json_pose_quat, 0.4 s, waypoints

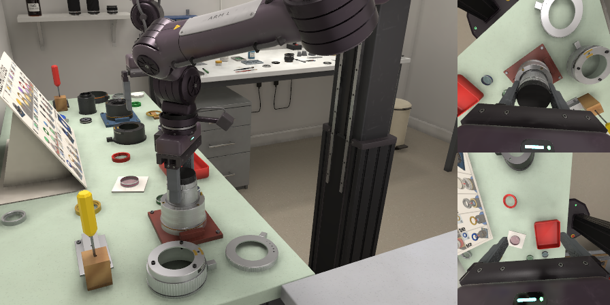R 380 -202 174, 0 0 -100, -100 0 0, 110. L 407 101 89, 0 0 -100, 64 77 0, 58. Base. Camera 611 774 471, -38 -84 -40, -91 41 1
{"right": {"position": [0.380, -0.202, 0.174], "rotation": [0.000, -0.707, 0.707, -0.001], "gripper": 0.110}, "left": {"position": [0.407, 0.101, 0.089], "rotation": [0.001, -0.337, -0.941, -0.002], "gripper": 0.058}, "base": [0.000, 0.000, 0.000]}

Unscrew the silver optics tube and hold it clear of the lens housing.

{"right": {"position": [0.380, -0.201, 0.174]}, "left": {"position": [0.407, 0.101, 0.095], "rotation": [-0.002, 0.024, -1.000, 0.000], "gripper": 0.040}}
